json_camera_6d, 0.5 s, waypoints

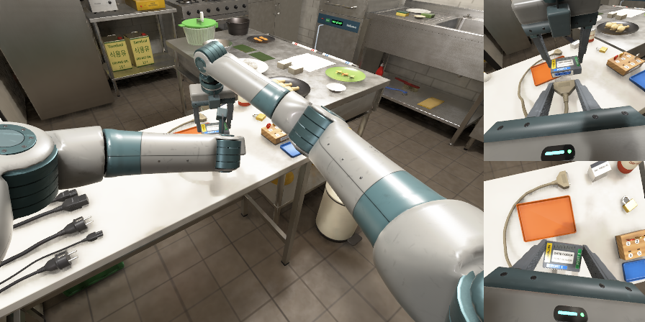R -95 -119 882, -6 56 82, 98 -14 17, 91. L -83 -52 800, -17 -14 98, 98 -13 15, 54. Camera 585, 0 -76 -65
{"right": {"position": [-0.095, -0.119, 0.882], "rotation": [-0.206, -0.816, 0.540, 0.977, -0.135, 0.167], "gripper": 0.091}, "left": {"position": [-0.083, -0.052, 0.800], "rotation": [-0.109, -0.982, -0.156, 0.979, -0.134, 0.155], "gripper": 0.054}}

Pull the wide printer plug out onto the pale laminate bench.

{"right": {"position": [-0.130, -0.131, 0.911], "rotation": [-0.271, -0.867, 0.418, 0.954, -0.183, 0.240], "gripper": 0.081}, "left": {"position": [-0.113, -0.033, 0.845], "rotation": [-0.110, -0.981, -0.160, 0.978, -0.135, 0.158], "gripper": 0.044}}
